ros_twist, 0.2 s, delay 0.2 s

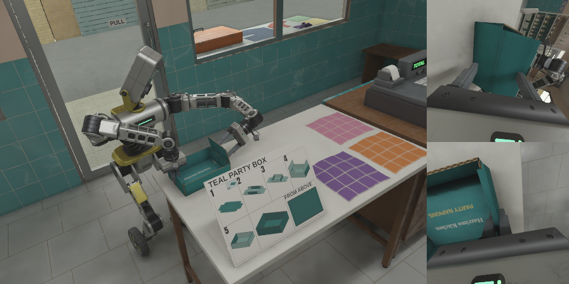R 451 -64 879, 0 -1 -100, -14 -99 1, 8. L 489 194 933, -12 -88 -46, -8 -46 89, 85. Base. Camera 1429 -540 1732, -69 49 -54, 63 77 -10

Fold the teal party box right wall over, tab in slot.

right_twist: {linear: {x: 0.000, y: 0.000, z: 0.000}, angular: {x: 0.00, y: 0.00, z: 0.00}}
right_gripper: {position: 0.006}
left_twist: {linear: {x: -0.009, y: -0.071, z: -0.041}, angular: {x: 0.08, y: 0.00, z: 0.00}}
left_gripper: {position: 0.094}
cmd_vel: {linear: {x: 0.000, y: 0.000}, angular: {z: 0.00}}
